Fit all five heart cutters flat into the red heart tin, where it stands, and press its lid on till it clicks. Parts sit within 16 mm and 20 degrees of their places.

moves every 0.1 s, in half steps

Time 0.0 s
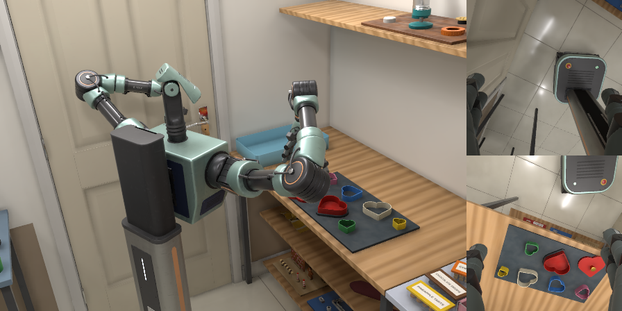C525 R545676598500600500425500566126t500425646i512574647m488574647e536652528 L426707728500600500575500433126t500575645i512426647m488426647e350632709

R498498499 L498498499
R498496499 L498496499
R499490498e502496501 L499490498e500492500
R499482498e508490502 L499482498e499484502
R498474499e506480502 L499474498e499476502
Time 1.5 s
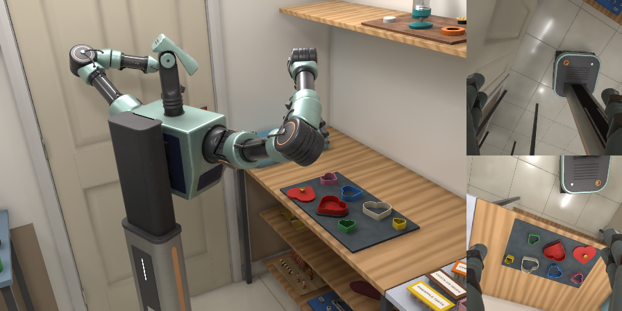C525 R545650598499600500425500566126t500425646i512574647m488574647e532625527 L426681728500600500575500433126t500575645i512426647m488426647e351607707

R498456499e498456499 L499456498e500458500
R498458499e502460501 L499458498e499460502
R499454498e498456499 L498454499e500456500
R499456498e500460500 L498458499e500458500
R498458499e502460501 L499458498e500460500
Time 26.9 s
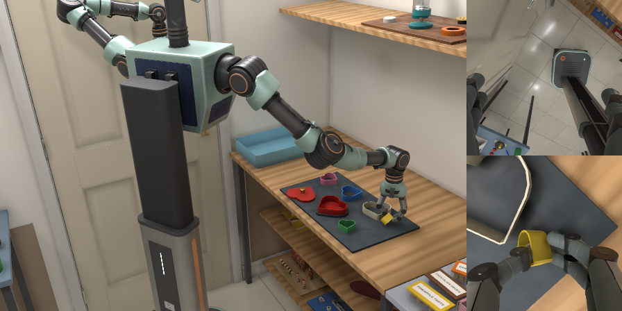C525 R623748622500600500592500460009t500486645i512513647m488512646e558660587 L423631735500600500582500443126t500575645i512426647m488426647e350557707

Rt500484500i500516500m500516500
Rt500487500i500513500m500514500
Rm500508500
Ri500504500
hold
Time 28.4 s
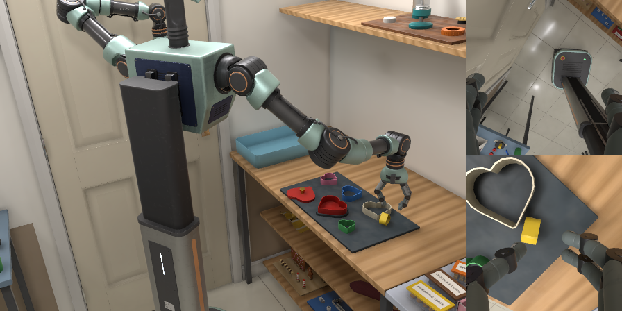C525 R624734622500600500592500460039t500471645i512528647m488527647e560655579 L423631735500600500582500443126t500575645i512426647m488426647e350557707

hold
R498498499
hold
Rt500496500i500504500m500504500
R496498499499502498500t500490500i500510500m500511500
R496498499497506495500m500510500
R494498500494510490500
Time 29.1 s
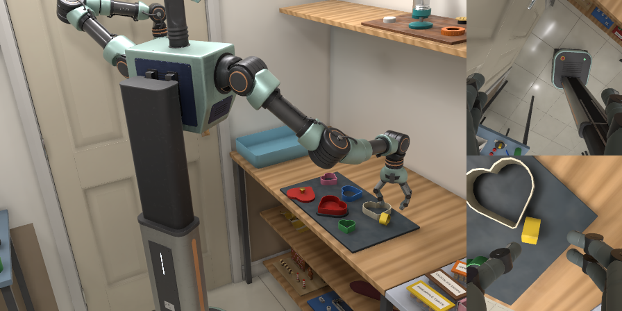C525 R623734622501600499591498458054t500464645i512535647m488535647e560655578 L423631735500600500582500443126t500575645i512426647m488426647e350557707

R490498499491516487500
R487500501488522482500
R487504501488524478500
R485512500488522478500
R487516501490518483500
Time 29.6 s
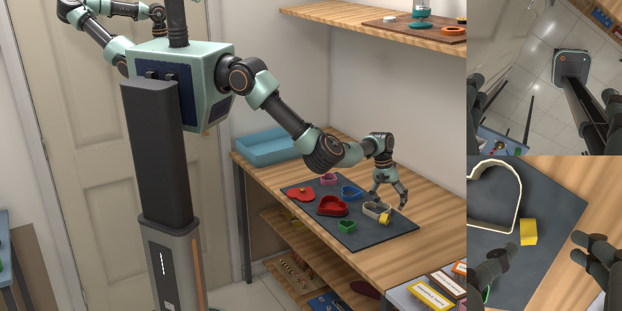C525 R621735622517598487580479443059t500461645i512538647m488538647e555659577 L423631735500600500582500443126t500575645i512426647m488426647e350557707

R492514500493514488500
R496508499496508493500
R498504499
hold
hold
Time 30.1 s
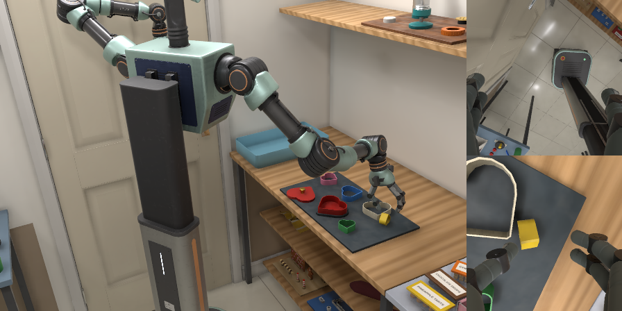C525 R620737622521596482574472439059t500461645i512538647m488538647e552662579 L423631735500600500582500443126t500575645i512426647m488426647e350557707

hold
R498500499
R499504498
R499512498
R499516498
R498512499
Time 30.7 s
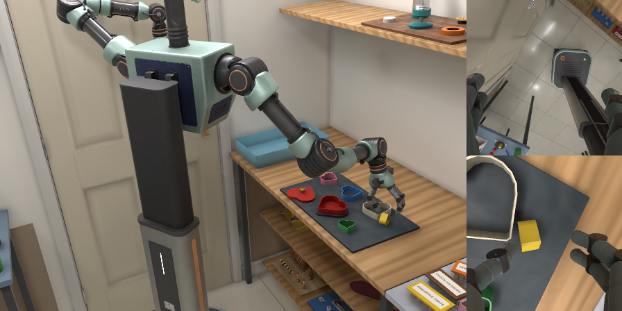C525 R620740622521596482574473439059t500461645i512538647m488538647e552663580 L423631735500600500582500443126t500575645i512426647m488426647e350557707

R501508498
R504502495
R506498493
R511494491
R514490487
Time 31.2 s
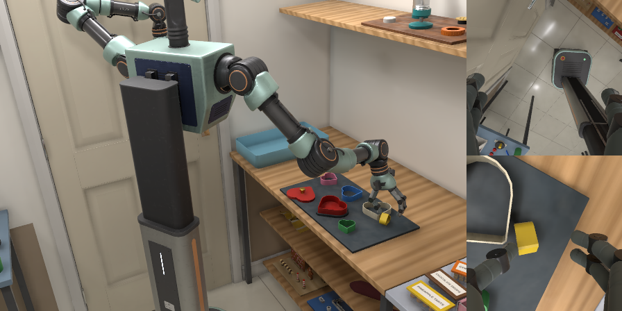C525 R622741621521596482574472439059t500461645i512538647m488538647e552663580 L423631735500600500582500443126t500575645i512426647m488426647e350557707

R517490484
R515492483
R515494485
R517496484
R517500484
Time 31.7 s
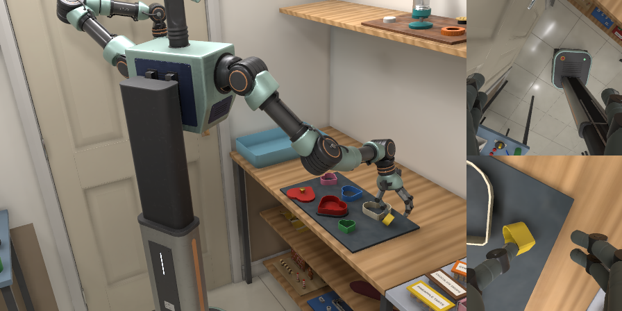C525 R626740617521596482574472439059t500461645i512538647m488538647e554661580 L423631735500600500582500443126t500575645i512426647m488426647e350557707

R515500485
R509498490
R503492497
R498484499
R496478499
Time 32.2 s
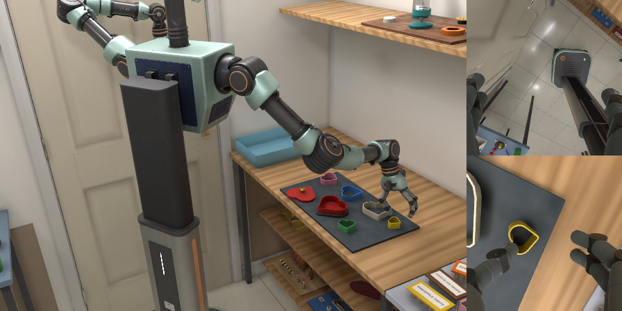C525 R629739615521596482574473439059t500461645i512538647m488538647e556659579 L423631735500600500582500443126t500575645i512426647m488426647e350557707

R496480499500498500500
R499488498
R498494499
hold
hold
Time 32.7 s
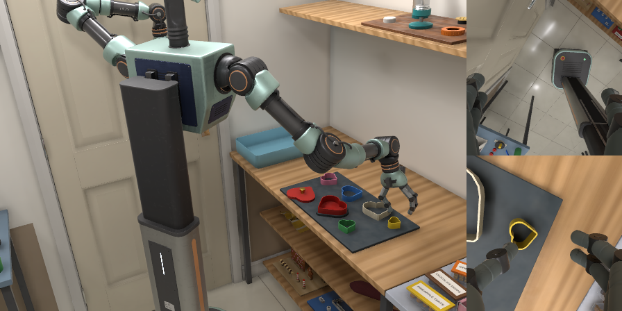C525 R628736615521596483575473440059t500461645i512538647m488538647e556658578 L423631735500600500582500443126t500575645i512426647m488426647e350557707

hold
R499498498502506499500t500502500i500498500m500499500
R498498499504516499500t500505499i500496499m500496499
R498496501513538497500t500501500i500499500m500499500
R495496503519562497500t500505500i500496500m500496500
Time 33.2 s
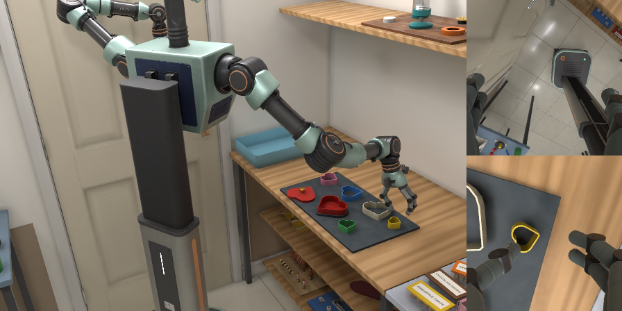C525 R628736616519597485561476424054t500464645i512535646m488536646e557658577 L423631735500600500582500443126t500575645i512426647m488426647e350557707

R494498500523580498500t500501500i500499500m500499500
R493498502525594499500t500505500i500496500m500496500
R493498504525598501500t500499500i500501500m500499500
R493498504522600502500i500501500m500500501
R493498502520604503500i500501500m500501500
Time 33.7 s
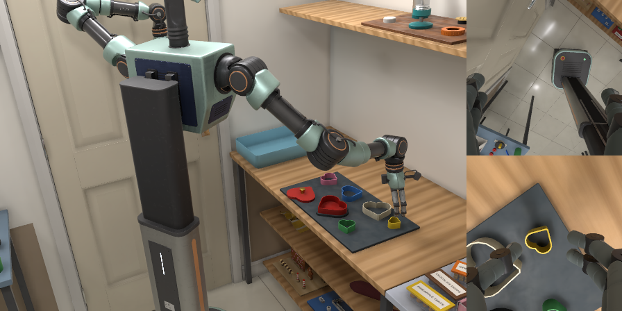C525 R626736617508599493479495402051t500466645i512534647m488534647e559656577 L423631735500600500582500443126t500575645i512426647m488426647e350557707

R493502502517600507500
R495506503515590506500
R495510503510576507500
R496508501507552506500
R496504501503526503500
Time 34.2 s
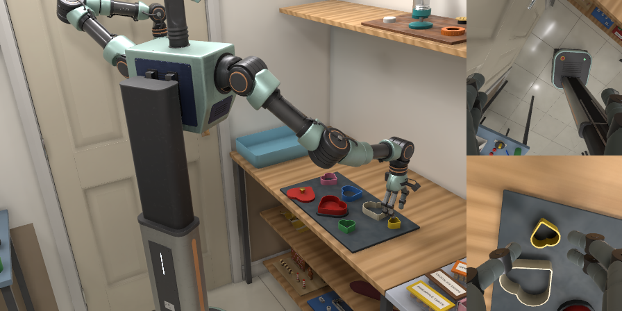C525 R625738618500600500423500436052t500465645i512534647m488534646e560655580 L423631735500600500582500443126t500575645i512426647m488426647e350557707

R496500499502510501500
hold
hold
R498498499
hold
R498506501
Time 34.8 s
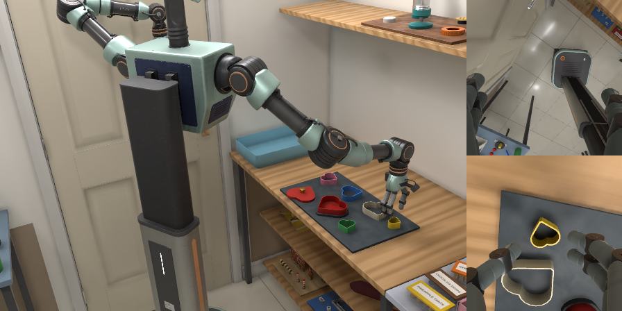C525 R625738618500600500422500438052t500465645i512534647m488534646e560655580 L423631735500600500582500443126t500575645i512426647m488426647e350557707

R495516503500498500500
R495534503
R498544499
R498538499
R498522499
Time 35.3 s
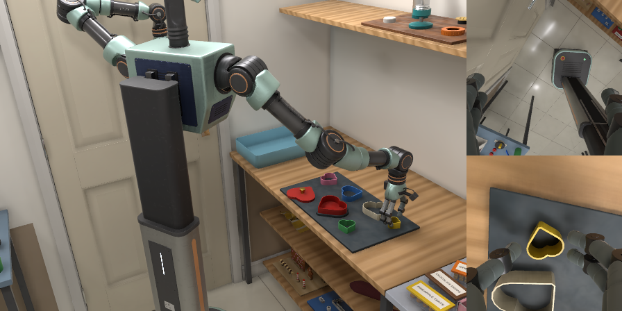C525 R625747619499600500422500437052t500465645i512534647m488534646e559659586 L423631735500600500582500443126t500575645i512426647m488426647e350557707

R499510498
hold
hold
hold
Rt500504500i500496500m500496500
Rt500512500i500488500m500488500
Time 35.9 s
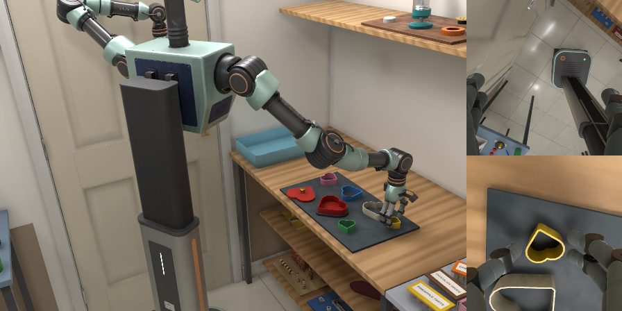C525 R625748619500600500422500437048t500467645i512532647m488532647e558660587 L423631735500600500582500443126t500575645i512426647m488426647e350557707

Ri500488500
Rt500501500i500499500m500499500
R498498499t500503499i500499499m500498499
Rt500507497i500497498m500496498
R498496499t500508498i500495499m500494499
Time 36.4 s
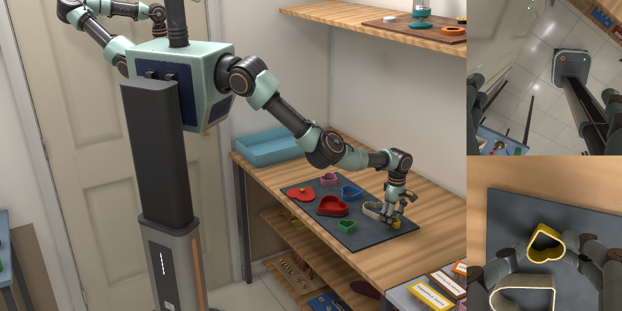C525 R625748619500600500422500437037t500473645i512527646m488527646e558660587 L423631735500600500582500443126t500575645i512426647m488426647e350557707

R498488499t500509498i500494499m500493499
R498478499
R498458499500502500500t500504499i500496499m500495499
R493444502500506500500
R478450512500524500500
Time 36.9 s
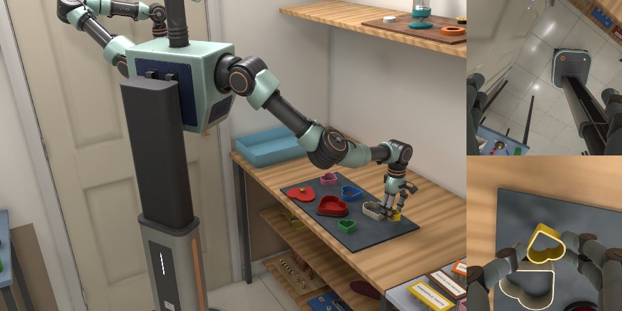C525 R624739619500600500420500440037t500473645i512526646m488527647e559657581 L423631735500600500582500443126t500575645i512426647m488426647e350557707

R458468524500544500500t500505499
R442486536502564501500
R430494543502578501500t500506499m500494499
R425498545502586501500t500507498i500496499
R425500545502588501500t500508498i500495499m500493498
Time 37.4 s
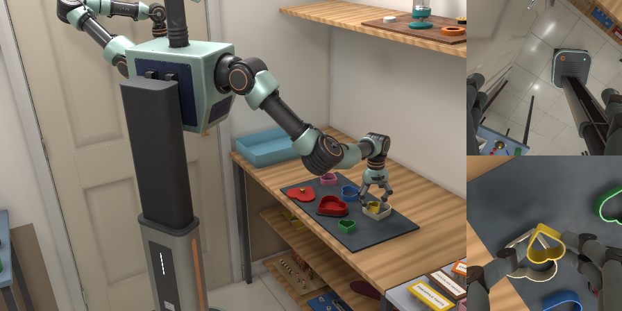C525 R608737630500600500400500501036t500473645i512526646m488527647e554658574 L423631735500600500582500443126t500575645i512426647m488426647e350557707

R425500545502590501500
R420500548502594501500
R415500551502600501500
R415502551500600500500
R418504550501596502500
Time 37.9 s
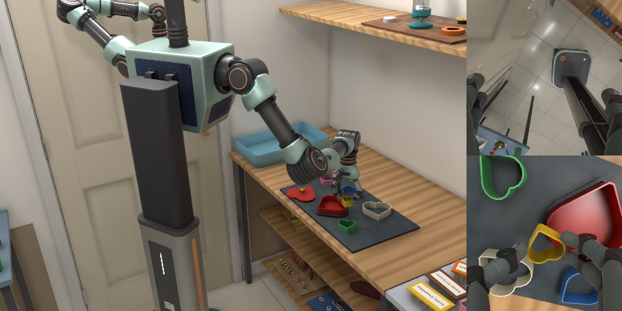C525 R586737643501600500437501577036t500473645i512526646m488527646e543668577 L423631735500600500582500443126t500575645i512426647m488426647e350557707

R424508547501588502500
R442512536500570500500
R465510521500544500500
R483504508502522501500t500506499i500496500m500495499
Rt500505499i500497500
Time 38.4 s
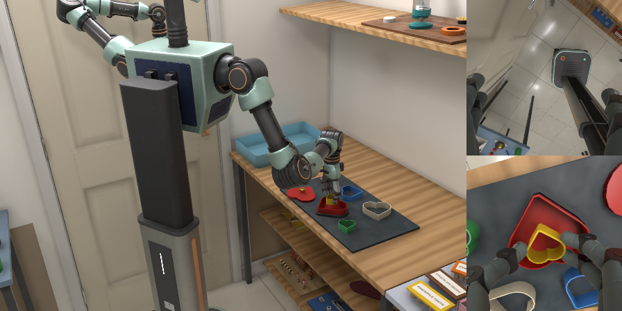C525 R575739650500600500477500597036t500473645i512526647m488527646e533675583 L422632735500600500582500443126t500575645i512426647m488426647e350557707

hold
Rm500496499
Ri500497499
hold
hold
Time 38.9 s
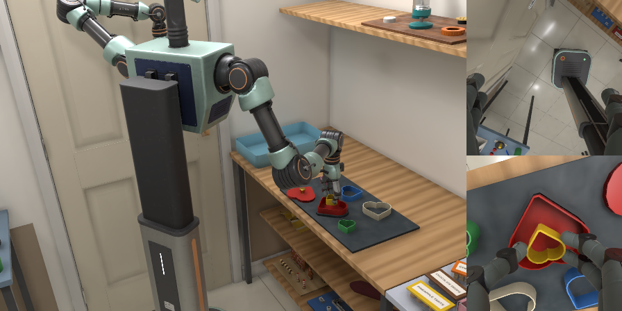C525 R575739650500600500477500597037t500473645i512526646m488527646e533675583 L423632735500600500582500443126t500575645i512426647m488426647e350557707

R498500501498504499500
R495504503498506501500
R495514503498506501500
R498522499
R499528498
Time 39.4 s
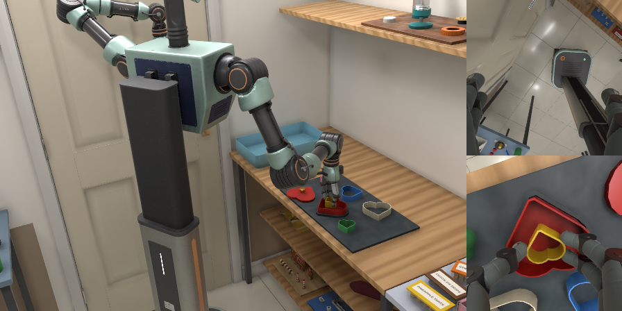C525 R575743651499600498481501598037t500473645i512526646m488527646e531677585 L423632735500600500582500443126t500575645i512426647m488426647e350557707

R501528498
R501520498
R501510498
hold
R498500499
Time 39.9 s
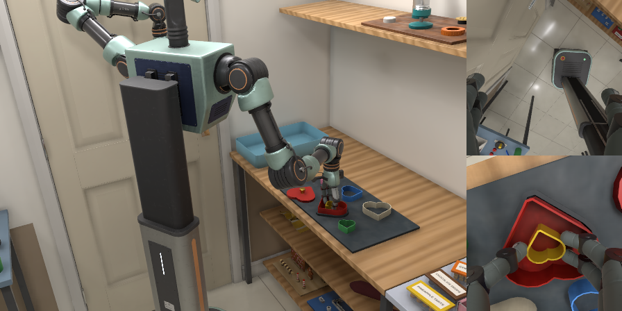C525 R575747651499600499481501598037t500473645i512526646m488527646e530677587 L423632735500600500582500443126t500575645i512426647m488426647e350557707

hold
hold
R501500498t500505499
Rt500502500i500499500m500498500
R499500498t500499500i500501500m500501500
R499500498t500498500i500502500m500502500
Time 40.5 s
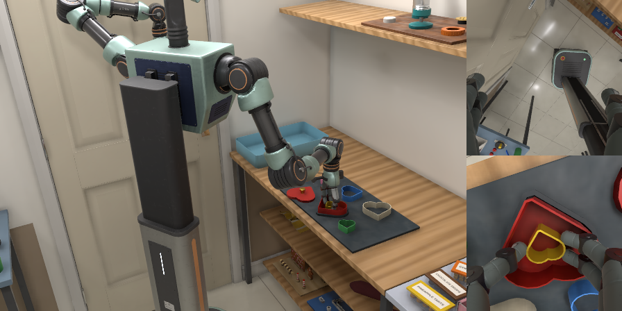C525 R575747651499600499481501598039t500471645i512527647m488528647e530678587 L423632735500600500582500443126t500575645i512426647m488426647e350557707

Rt500497500i500503500m500503500
R499498498
R499490498i500502500
R499478498t500499500i500502500
R501458496500498500500
R503444490500492500500t500499500
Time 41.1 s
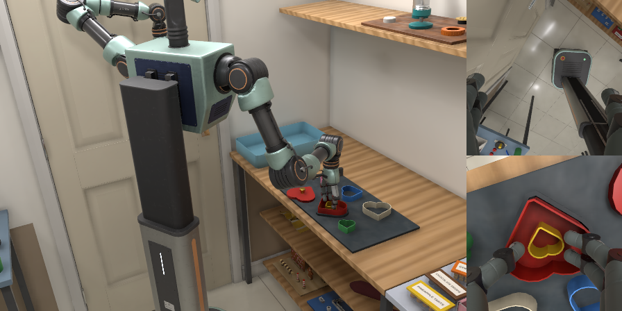C525 R575743650499600499480501598044t500469645i512530647m488530646e531677585 L423632735500600500582500443126t500575645i512426647m488426647e350557707

R506452471500474500500
R512470443502452501500
R522488413502426501500
R528498392500406500500
R526506393500406500500
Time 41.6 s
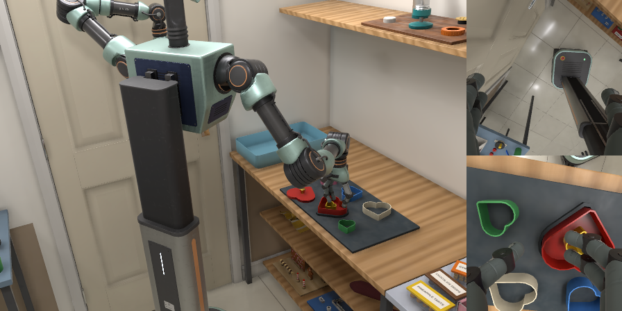C525 R579736633500600499434501575045t500468645i512531647m488530646e542662565 L423632735500600500582500443126t500575645i512426647m488426647e350557707

R522510408501418502500
R514508442499446502500
R509504469500472500500
R501502488501490498500
hold
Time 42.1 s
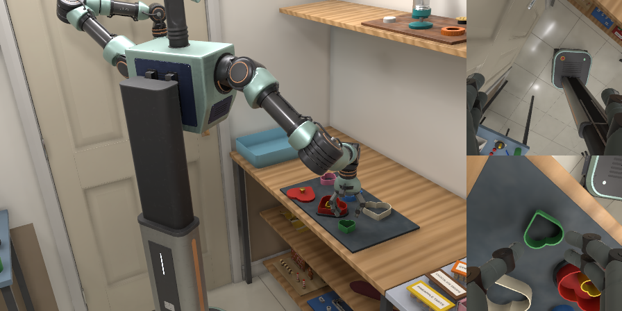C525 R583738619500600500408500540045t500468645i512531647m488530646e550647555 L423631735500600500582500443126t500575645i512426647m488426647e350557707

R498498499500500500500
hold
hold
hold
hold
R499502496t500492500i500508500m500509500
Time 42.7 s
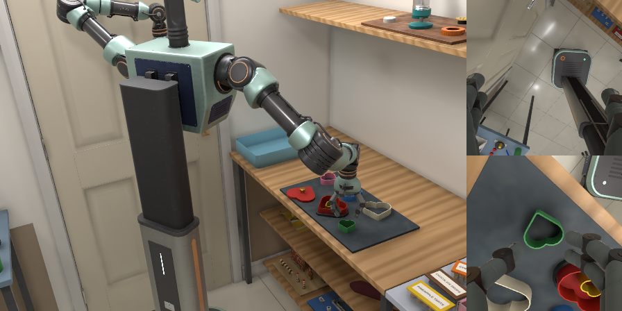C525 R583738619500600500408500540045t500468645i512531647m488530646e550647555 L423631735500600500582500443126t500575645i512426647m488426647e350557707

R500508494500498500500t500489500i500511500m500511500
R500520494
R501530498
R501536498
R500532500
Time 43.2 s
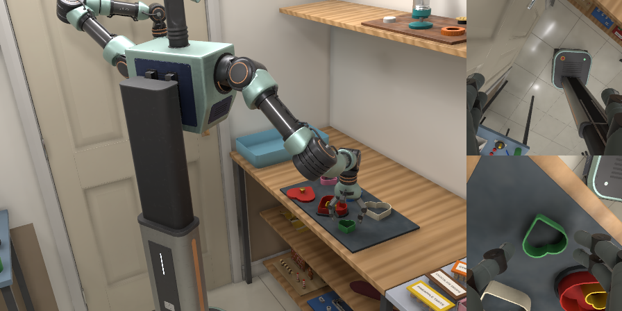C525 R584745618500600500408500539066t500458645i512541647m488541646e545653557 L423631735500600500582500443126t500575645i512426647m488426647e350557707

R498524499
R498512499
hold
hold
hold
Rt500509500i500492500m500492500
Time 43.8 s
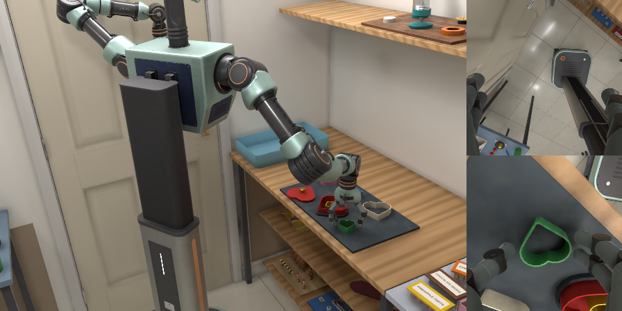C525 R583748618500600500408500539066t500458645i512541647m488541646e543657559 L423631735500600500582500443126t500575645i512426647m488426647e350557707

Rt500512500i500488500m500488500
Rt500512500i500488500m500488500
Rt500502500i500499500m500498500
Rt500505498i500499499m500497499
Rt500509498i500496499m500495499
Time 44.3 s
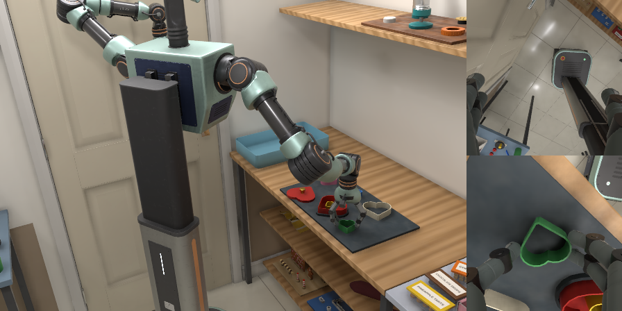C525 R583748618500600500408500539052t500465645i512534647m488535647e543656559 L423631735500600500582500443126t500575645i512426647m488426647e350557707

R501494498t500508498
R501486498t500509499i500493499m500492499
R498470499500502500500m500491499
R498450501500504500500
R493446519500516500500
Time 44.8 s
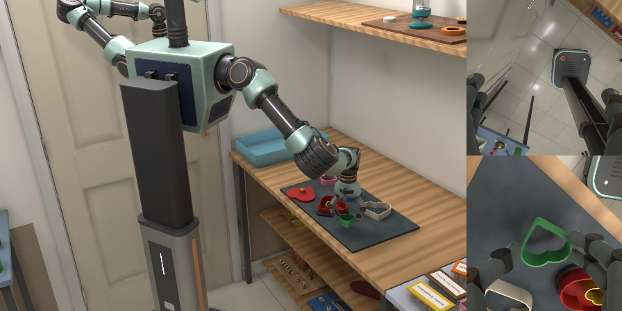C525 R584740619500600500409500541051t500466646i512533646m488534647e547651556 L423631735500600500582500443126t500575645i512426647m488426647e350557707

R486460542500534500500
R480478571500560500500
R475494597500584500500
R472504608502592501500
R472510606502590501500
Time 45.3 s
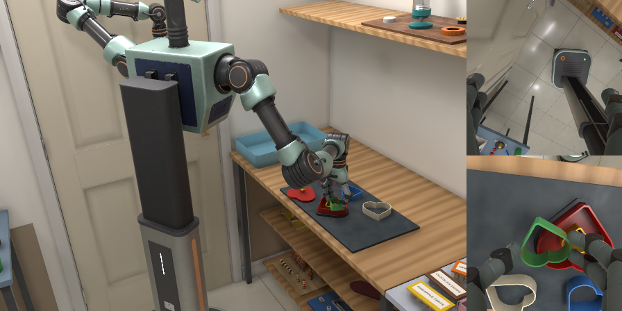C525 R578738642499600500453499588051t500466646i512533646m488534647e539667570 L423631735500600500582500443126t500575645i512426647m488426647e350557707

R478510579501568498500
R488506544501540498500
R493504517500518500500
R498502501500506500500
hold
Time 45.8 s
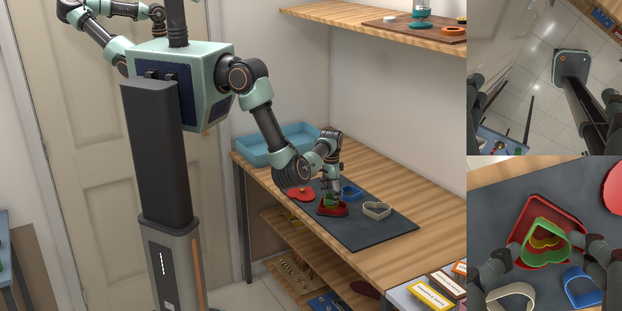C525 R575739651500600500478500598051t500466646i512533646m488534647e532676584 L423631735500600500582500443126t500575645i512426647m488426647e350557707

R501498498
hold
R500500500
R499502498501502498500
R499508498501502496500
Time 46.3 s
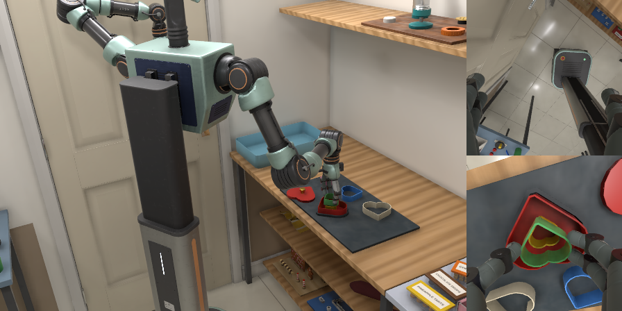C525 R575740651501600500479500598051t500466646i512533646m488534647e532676584 L423632735500600500582500443126t500575645i512426647m488426647e350557707

R499516498
R501522498
R499524498
R498520499
R499512498
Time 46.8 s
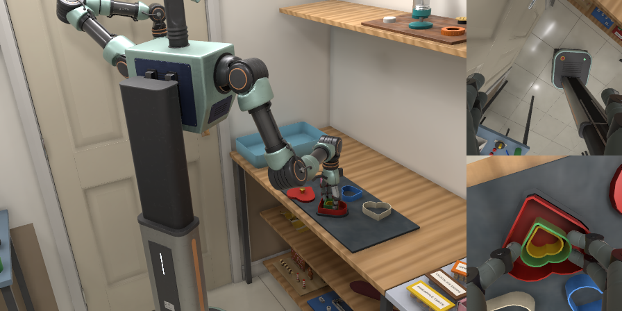C525 R575746651502600500479500598051t500466646i512533646m488534647e530677585 L423632735500600500582500443126t500575645i512426647m488426647e350557707

R501504498
hold
hold
Rt500507499i500495500m500494499
R498500499t500502500i500498500m500498500
Rt500499500i500501500m500501500
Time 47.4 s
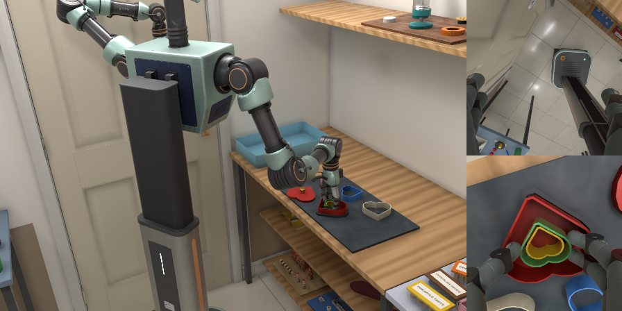C525 R575746651502600500479500598052t500465646i512534647m488534647e529677586 L423632735500600500582500443126t500575645i512426647m488426647e350557707

R501502498t500498500i500502500m500502500
R501500498t500497500i500504500m500503500
R499496498i500503500
R499488498i500502500
R499480498
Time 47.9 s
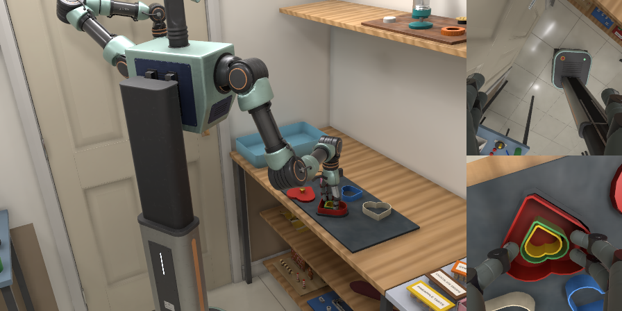C525 R575745651502600500479500598058t500462646i512537647m488537647e530677585 L423632735500600500582500443126t500575645i512426647m488426647e350557707

R501462498500498500500
R502450499500492500500
R510458503500474500500
R519474505498452501500
R531486509498422501500
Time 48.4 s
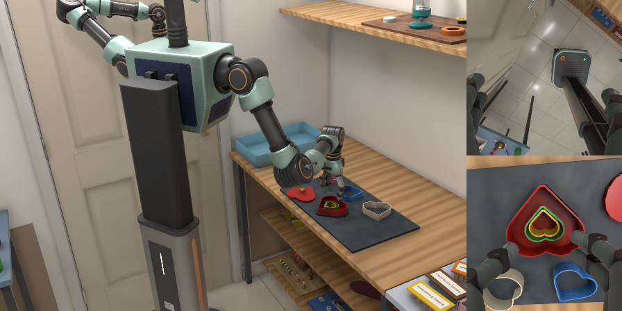C525 R578736652501600500454501589058t500462646i512537647m488537647e534675584 L422631735500600500582500443126t500575645i512426647m488426647e350557707

R540494511498402499500
R544498512498394499500
R544498512498390499500
R542498512498392499500
R542498512498392499500
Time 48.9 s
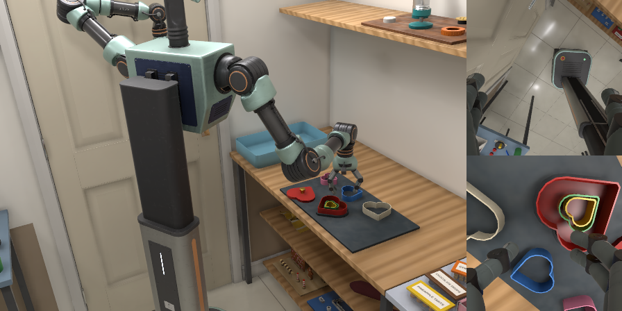C525 R590736656501600500401501512058t500462646i512537647m488537647e541674591 L423631735500600500582500443126t500575645i512426647m488426647e350557707

R542498512498392499500
R542498512498390499500
R542498512498392499500
R540498511498396499500
R539498511498398499500
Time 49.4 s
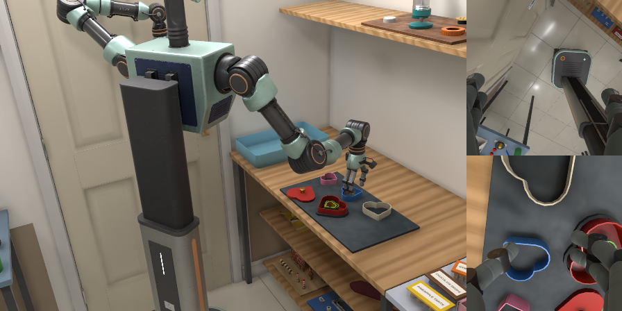C525 R601736659500600500434500424058t500462646i512537647m488537647e547671600 L423632735500600500582500443126t500575645i512426647m488426647e350557707

R540498513498396499500
R540498513498396499500
R539498511500398500500
R539500509500400500500
R537502508498406499500
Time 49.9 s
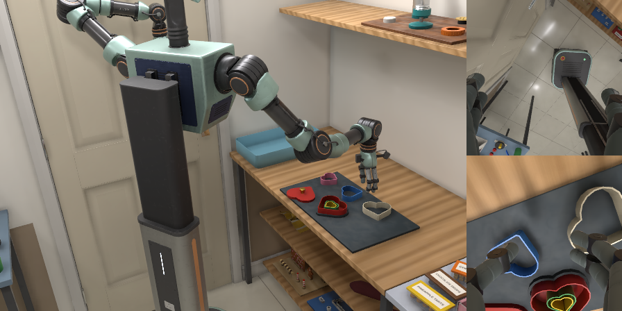C525 R612736663500600500522500403058t500462646i512537647m488537647e552668609 L423631735500600500582500443126t500575645i512426647m488426647e350557707

R531504509498418499500
R519504505500446500500
R510502503500470500500
R502500499501490498500
hold
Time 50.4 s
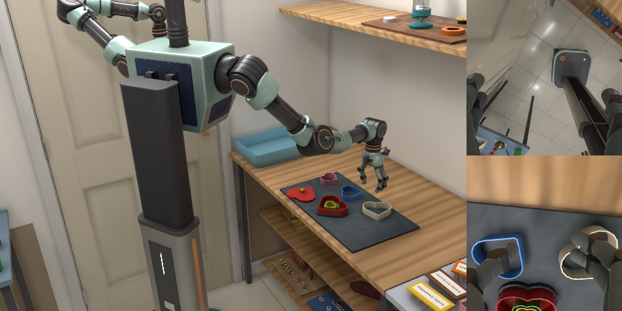C525 R616737664500600500554500416058t500462646i512537647m488537647e555665615 L423631735500600500582500443126t500575645i512426647m488426647e350557707

R499498498
hold
B500500502
B497503511
B492508528
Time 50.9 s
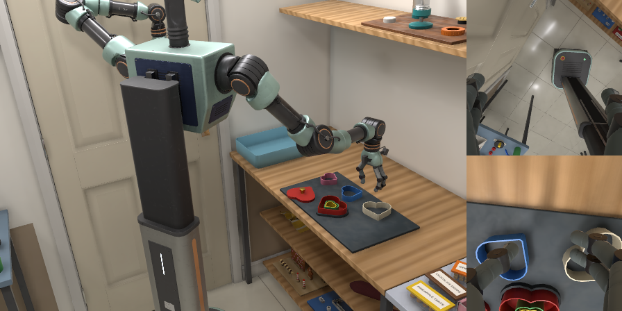C525 R615738668500600500556500417058t500462646i512537647m488537647e555665616 L420631735499600500583500445126t500575645i512426647m488426647e348557706

B488512545
B484515558
B483516562
B483516561
B487513551
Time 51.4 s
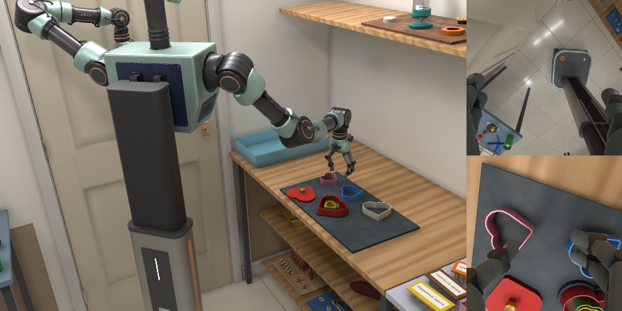C525 R589736699501600500572499431058t500462646i512537647m488537647e544665635 L384632724500600500593500463126t500575645i512426647m488426647e323558682

B491508536
B496503518
hold
hold
hold
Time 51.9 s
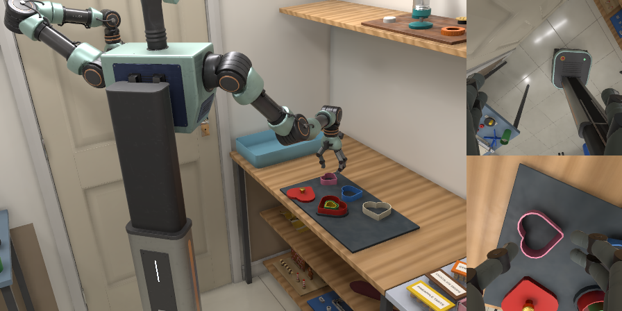C525 R585738706500600500575500434058t500462646i512537647m488537647e540665641 L380631721500600500595500468126t500575645i512426647m488426647e317557673

hold
hold
hold
hold
hold
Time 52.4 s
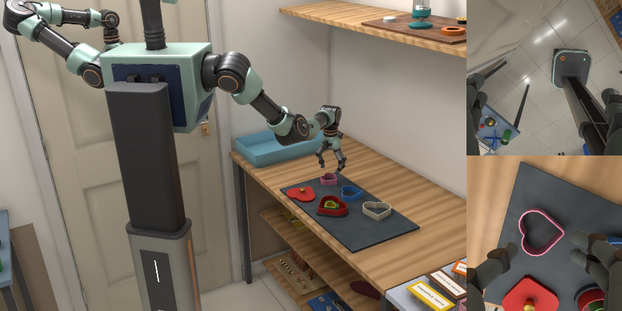C525 R584737705500600500575500434058t500462646i512537647m488537647e540665641 L379631720500600500595500468126t500575645i512426647m488426647e317557673

hold
hold
R496502499t500495500i500505500m500504500
R494506498
R494520500500498500500i500504500
